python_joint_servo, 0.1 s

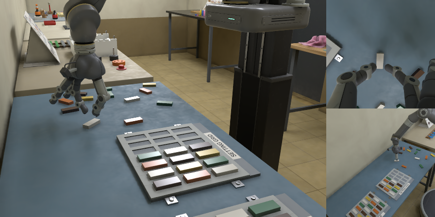R joints 2 57 10 87 -26 42 61, 668 47 58, 0 -1 -100, 55 -83 1, 21, tips 0 -23 176, 30 125 157, 0 21 178, -30 124 157. Torso joints 917. Base. Camera 900 965 419, -44 -82 -37, -88 47 0
arm.servo_j([0.043, 1.003, 0.176, 1.522, -0.462, 0.741, 1.066])
arm.gripper.move(0.021)
arm.move_thumb(0.000, -0.023, 0.176)
arm.move_index(0.030, 0.125, 0.157)
arm.move_middle(0.000, 0.021, 0.178)
arm.move_ring(-0.030, 0.124, 0.157)
torso.move(0.917)
base.move(0.000, 0.000, 0.000)

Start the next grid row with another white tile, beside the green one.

arm.servo_j([0.042, 1.008, 0.174, 1.521, -0.462, 0.730, 1.069])
arm.move_thumb(0.000, -0.024, 0.176)
arm.move_index(0.030, 0.124, 0.157)
arm.move_middle(0.000, 0.022, 0.178)
arm.move_ring(-0.030, 0.125, 0.157)
